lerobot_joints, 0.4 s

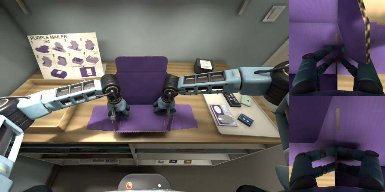R joints 103 32 -119 106 -91 64 162, 460 -108 0, 11 0 -99, -1 100 0, 0, tips 19 -8 106, 19 6 106, -19 6 101, -19 -7 102. L joints 74 43 -83 112 -103 90 159, 423 130 18, 0 0 -100, -2 100 0, 19, tips 18 19 131, 19 -17 130, -19 -19 131, -19 19 131. Torso joints 652. Base. Head 0 49. Camera 130 1 509, 66 0 -75, 0 -100 0
{"right_j1.pos": 103.1, "right_j2.pos": 31.9, "right_j3.pos": -119.4, "right_j4.pos": 105.7, "right_j5.pos": -91.3, "right_j6.pos": 63.5, "right_j7.pos": 161.8, "right_grip.pos": 0, "right_thumb_x.pos": 18.6, "right_thumb_y.pos": -7.6, "right_thumb_z.pos": 106.3, "right_index_x.pos": 18.6, "right_index_y.pos": 6.0, "right_index_z.pos": 106.0, "right_middle_x.pos": -18.6, "right_middle_y.pos": 5.8, "right_middle_z.pos": 101.3, "right_ring_x.pos": -18.6, "right_ring_y.pos": -7.0, "right_ring_z.pos": 101.8, "left_j1.pos": 73.6, "left_j2.pos": 42.8, "left_j3.pos": -82.8, "left_j4.pos": 111.8, "left_j5.pos": -102.8, "left_j6.pos": 90.5, "left_j7.pos": 159.2, "left_grip.pos": 17, "left_thumb_x.pos": 18.2, "left_thumb_y.pos": 18.5, "left_thumb_z.pos": 130.8, "left_index_x.pos": 18.6, "left_index_y.pos": -16.9, "left_index_z.pos": 130.4, "left_middle_x.pos": -18.6, "left_middle_y.pos": -19.1, "left_middle_z.pos": 131.1, "left_ring_x.pos": -18.6, "left_ring_y.pos": 19.0, "left_ring_z.pos": 131.1, "t1.pos": 651.7, "forward.pos": 0.0, "left.pos": 0.0, "turn_left.pos": 0.0, "pan.pos": 0.0, "tilt.pos": 48.7}

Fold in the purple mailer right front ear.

{"right_j1.pos": 102.3, "right_j2.pos": 31.8, "right_j3.pos": -119.7, "right_j4.pos": 104.8, "right_j5.pos": -90.8, "right_j6.pos": 63.3, "right_j7.pos": 161.0, "right_grip.pos": 0, "right_thumb_x.pos": 18.6, "right_thumb_y.pos": -3.2, "right_thumb_z.pos": 103.0, "right_index_x.pos": 18.6, "right_index_y.pos": -2.6, "right_index_z.pos": 98.6, "right_middle_x.pos": -18.6, "right_middle_y.pos": -1.3, "right_middle_z.pos": 100.1, "right_ring_x.pos": -18.6, "right_ring_y.pos": 0.9, "right_ring_z.pos": 100.1, "left_j1.pos": 75.7, "left_j2.pos": 43.1, "left_j3.pos": -80.8, "left_j4.pos": 112.7, "left_j5.pos": -99.9, "left_j6.pos": 93.2, "left_j7.pos": 159.4, "left_grip.pos": 20, "left_thumb_x.pos": 18.6, "left_thumb_y.pos": 19.7, "left_thumb_z.pos": 131.0, "left_index_x.pos": 18.6, "left_index_y.pos": -19.5, "left_index_z.pos": 130.9, "left_middle_x.pos": -18.6, "left_middle_y.pos": -19.7, "left_middle_z.pos": 131.3, "left_ring_x.pos": -18.6, "left_ring_y.pos": 19.6, "left_ring_z.pos": 131.0, "t1.pos": 651.6, "forward.pos": 0.1, "left.pos": 0.2, "turn_left.pos": 0.0, "pan.pos": -0.1, "tilt.pos": 48.5}
